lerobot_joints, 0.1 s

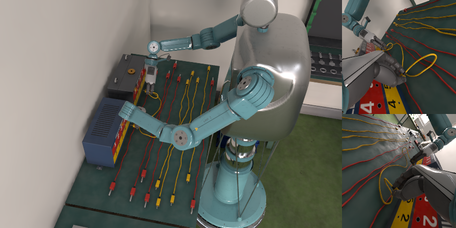R joints 40 22 -36 62 73 -73 -87, 499 -161 826, 12 1 -99, -11 99 0, 7, tips 16 36 124, 24 57 126, 6 58 126. L joints 43 14 -42 61 68 -69 -79, 498 77 825, 12 -1 -99, 11 99 1, 7, tips 16 -35 124, 23 -57 125, 7 -57 126. Torso joints 384. Base. Camera 181 1093 2048, 11 -67 -73, -98 -19 3
{"right_j1.pos": 40.5, "right_j2.pos": 21.8, "right_j3.pos": -36.2, "right_j4.pos": 62.5, "right_j5.pos": 72.6, "right_j6.pos": -73.4, "right_j7.pos": -87.2, "right_grip.pos": 7, "right_thumb_x.pos": 15.7, "right_thumb_y.pos": 35.7, "right_thumb_z.pos": 124.4, "right_index_x.pos": 24.2, "right_index_y.pos": 57.0, "right_index_z.pos": 125.7, "right_middle_x.pos": 6.0, "right_middle_y.pos": 57.7, "right_middle_z.pos": 125.6, "left_j1.pos": 42.9, "left_j2.pos": 13.6, "left_j3.pos": -42.2, "left_j4.pos": 61.1, "left_j5.pos": 67.9, "left_j6.pos": -69.1, "left_j7.pos": -79.2, "left_grip.pos": 8, "left_thumb_x.pos": 15.5, "left_thumb_y.pos": -35.2, "left_thumb_z.pos": 124.4, "left_index_x.pos": 23.5, "left_index_y.pos": -57.5, "left_index_z.pos": 125.0, "left_middle_x.pos": 6.6, "left_middle_y.pos": -57.5, "left_middle_z.pos": 125.5, "t1.pos": 384.0, "forward.pos": 0.0, "left.pos": 0.0, "turn_left.pos": 0.0}

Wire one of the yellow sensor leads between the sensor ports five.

{"right_j1.pos": 41.8, "right_j2.pos": 21.0, "right_j3.pos": -36.4, "right_j4.pos": 59.6, "right_j5.pos": 73.2, "right_j6.pos": -74.6, "right_j7.pos": -88.8, "right_grip.pos": 0, "right_thumb_x.pos": 16.5, "right_thumb_y.pos": 49.4, "right_thumb_z.pos": 119.7, "right_index_x.pos": 22.8, "right_index_y.pos": 50.6, "right_index_z.pos": 123.5, "right_middle_x.pos": 5.6, "right_middle_y.pos": 50.1, "right_middle_z.pos": 122.0, "left_j1.pos": 43.2, "left_j2.pos": 13.4, "left_j3.pos": -42.3, "left_j4.pos": 60.4, "left_j5.pos": 68.2, "left_j6.pos": -69.2, "left_j7.pos": -80.6, "left_grip.pos": 0, "left_thumb_x.pos": 15.7, "left_thumb_y.pos": -45.0, "left_thumb_z.pos": 121.2, "left_index_x.pos": 22.5, "left_index_y.pos": -52.8, "left_index_z.pos": 123.4, "left_middle_x.pos": 6.2, "left_middle_y.pos": -51.8, "left_middle_z.pos": 122.9, "t1.pos": 384.0, "forward.pos": -0.1, "left.pos": -0.1, "turn_left.pos": 0.0}
